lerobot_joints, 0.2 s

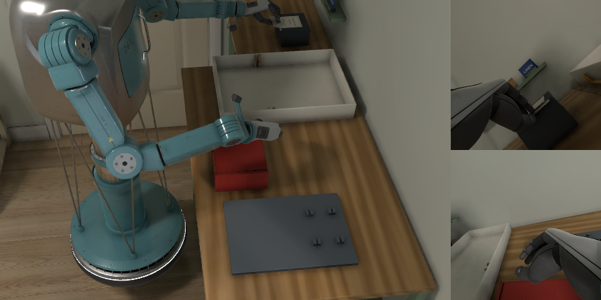R joints 26 18 -27 89 50 -51 43, 523 -51 927, -7 79 -61, 99 -3 -15, 16, tips 15 31 125, 21 62 125, 4 63 126. L joints 7 27 25 62 -54 18 74, 507 585 874, 68 19 -71, -68 -19 -71, 3, tips 15 -37 123, 21 -54 125, 4 -55 125. Torso joints 386. Base. Camera 551 -1208 2049, -9 68 -73, 99 14 1
{"right_j1.pos": 25.6, "right_j2.pos": 18.2, "right_j3.pos": -27.1, "right_j4.pos": 89.3, "right_j5.pos": 50.2, "right_j6.pos": -50.6, "right_j7.pos": 42.6, "right_grip.pos": 17, "right_thumb_x.pos": 14.7, "right_thumb_y.pos": 31.4, "right_thumb_z.pos": 124.6, "right_index_x.pos": 21.1, "right_index_y.pos": 62.1, "right_index_z.pos": 125.4, "right_middle_x.pos": 4.0, "right_middle_y.pos": 62.6, "right_middle_z.pos": 125.5, "left_j1.pos": 6.6, "left_j2.pos": 26.6, "left_j3.pos": 24.6, "left_j4.pos": 62.5, "left_j5.pos": -54.0, "left_j6.pos": 18.0, "left_j7.pos": 74.4, "left_grip.pos": 3, "left_thumb_x.pos": 15.1, "left_thumb_y.pos": -37.0, "left_thumb_z.pos": 123.5, "left_index_x.pos": 21.0, "left_index_y.pos": -54.3, "left_index_z.pos": 125.4, "left_middle_x.pos": 4.2, "left_middle_y.pos": -55.3, "left_middle_z.pos": 124.8, "t1.pos": 385.7, "forward.pos": 0.0, "left.pos": 0.0, "turn_left.pos": 0.0}

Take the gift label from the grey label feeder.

{"right_j1.pos": 25.5, "right_j2.pos": 18.3, "right_j3.pos": -27.1, "right_j4.pos": 89.5, "right_j5.pos": 50.1, "right_j6.pos": -50.6, "right_j7.pos": 42.7, "right_grip.pos": 16, "right_thumb_x.pos": 14.7, "right_thumb_y.pos": 31.5, "right_thumb_z.pos": 124.6, "right_index_x.pos": 21.1, "right_index_y.pos": 62.4, "right_index_z.pos": 125.7, "right_middle_x.pos": 4.0, "right_middle_y.pos": 62.5, "right_middle_z.pos": 125.9, "left_j1.pos": 3.3, "left_j2.pos": 28.9, "left_j3.pos": 22.2, "left_j4.pos": 67.3, "left_j5.pos": -53.7, "left_j6.pos": 14.5, "left_j7.pos": 78.8, "left_grip.pos": 0, "left_thumb_x.pos": 16.1, "left_thumb_y.pos": -42.1, "left_thumb_z.pos": 122.5, "left_index_x.pos": 20.5, "left_index_y.pos": -47.3, "left_index_z.pos": 123.4, "left_middle_x.pos": 4.2, "left_middle_y.pos": -52.7, "left_middle_z.pos": 123.9, "t1.pos": 385.6, "forward.pos": 0.0, "left.pos": 0.0, "turn_left.pos": 0.0}
